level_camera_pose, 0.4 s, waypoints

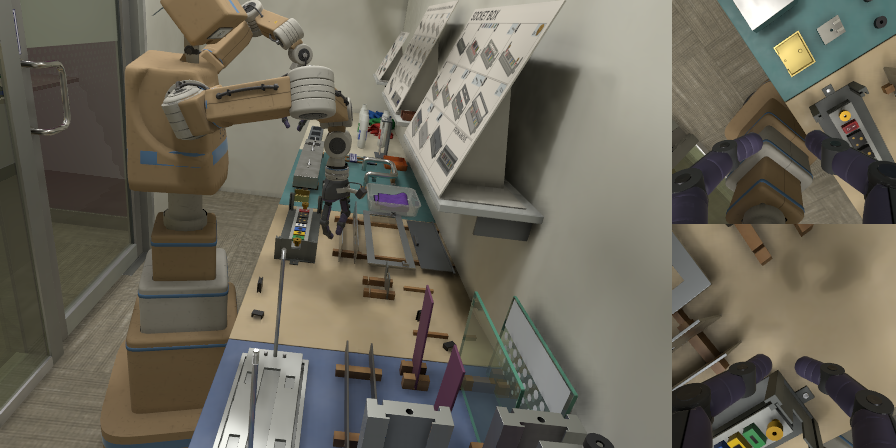R 57 502 1086, 8 100 -3, -61 3 -79, 17, tips 0 -17 146, 0 16 146. L -106 345 1584, -1 100 0, 85 1 -52, 32, tips 0 24 146, 0 -24 147. Base. Camera 627, 5 40 91, 99 -12 0
R514625521508600497439503421017t500500500i500500500 L474586646499600500585501448032t500500500i500500500 B500500500

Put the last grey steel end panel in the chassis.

R526627516516599498413513452017i500499500
